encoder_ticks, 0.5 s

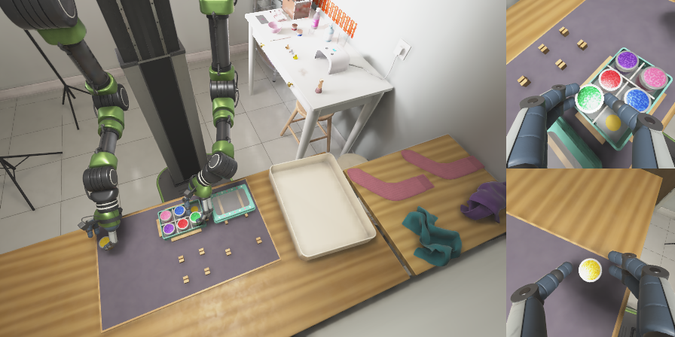R joints 16 -18 112 0 -48 125, 428 -395 878, 13 -58 -81, -91 -39 14, 52, tips 0 -35 145, 12 33 147, -12 34 146. L joints -23 2 90 46 -86 40, 482 -77 873, 44 -45 -78, -83 -55 -14, 36, tips 0 27 146, 12 -24 146, -12 -28 147. Torso joints 711. Base. Camera 894 -72 1751, -48 27 -84, 45 89 3
2229,1843,3318,2050,1497,3476,52,0,-35,145,12,33,147,-12,34,146,1781,2071,3078,2573,1068,2499,36,0,27,146,12,-24,146,-12,-28,147,711,0,0,2048

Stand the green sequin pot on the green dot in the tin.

2229,1848,3260,2051,1550,3475,52,0,-35,145,12,34,147,-12,34,147,1779,2071,3034,2576,1100,2469,33,0,25,145,12,-24,146,-12,-25,147,711,0,0,2048
